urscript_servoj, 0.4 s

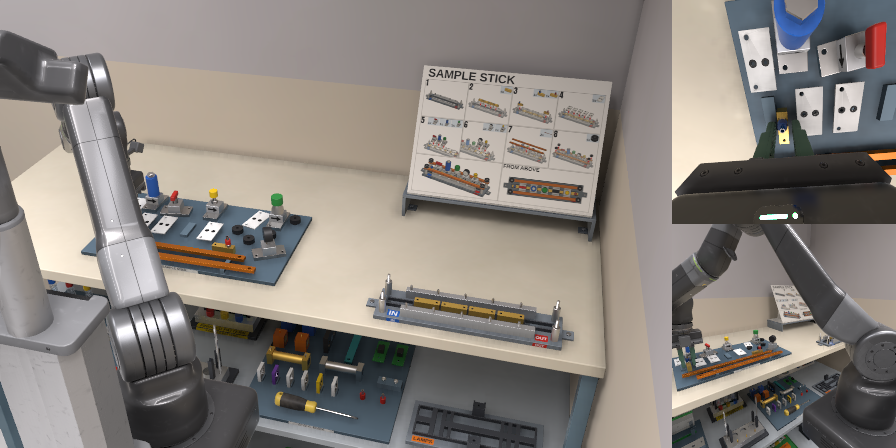R joints -41 51 68 0 61 42, 550 343 35, 0 0 -100, -2 -100 0, 22. Torso joints 466. Base. Camera -699 -518 933, 81 23 -54, 26 -96 -1
servoj([-0.7178, 0.8869, 1.1856, 0.0037, 1.0686, 0.7342])
rq_move(204)
set_torso([0.466])
set_base([0.000, 0.000, 0.0000])

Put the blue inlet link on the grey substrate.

servoj([-0.7185, 0.8882, 1.1832, 0.0037, 1.0712, 0.7350])
rq_move(255)
set_base([0.000, 0.000, 0.0001])
